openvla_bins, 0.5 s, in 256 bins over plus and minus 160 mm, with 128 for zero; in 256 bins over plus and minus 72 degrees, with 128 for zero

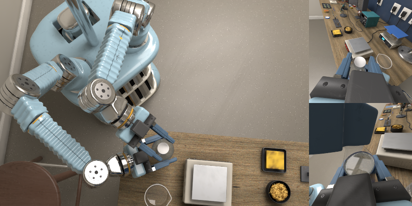R 38 135 915, 89 -26 36, 35 92 -18, 65. L 22 119 814, 73 61 32, -59 79 -16, 47. Camera 998, 0 -20 -98

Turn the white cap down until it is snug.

128 128 128 128 128 128 168 128 128 128 128 127 128 23
